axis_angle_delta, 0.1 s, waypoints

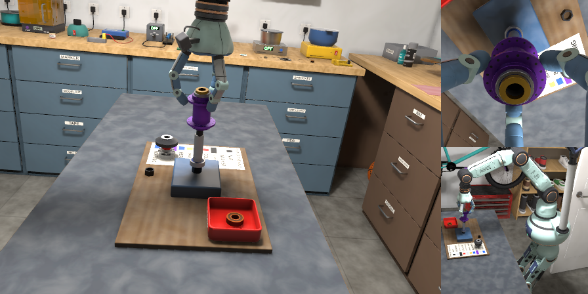R 561 94 1057, -3 -3 -100, -59 81 -1, 49, tips 0 -33 146, 29 18 146, -27 15 146. Base. Camera 606 -622 1271, 0 92 -40, 99 4 9

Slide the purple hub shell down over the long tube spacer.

position: 0.0 0.0 -1.8; rotation: 0.65 -0.74 0.17 0.1; gripper: 3.4; thumb: 0.0 0.8 -0.3; index: -1.1 -0.7 -0.3; middle: 0.8 -0.5 -0.3
base: 0.0 0.0 0.0
